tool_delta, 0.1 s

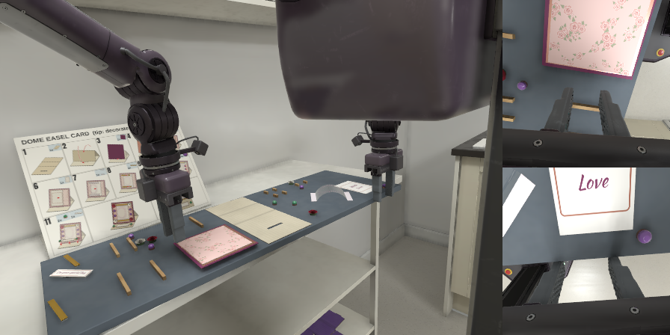R 341 302 791, 0 100 -1, 80 0 60, 50. L -166 241 522, 2 100 2, 66 0 -75, 30. Base. Camera 1221, -2 24 97, 100 8 0

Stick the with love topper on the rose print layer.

R521505500499501498501 L500497501500500500500 B500500500
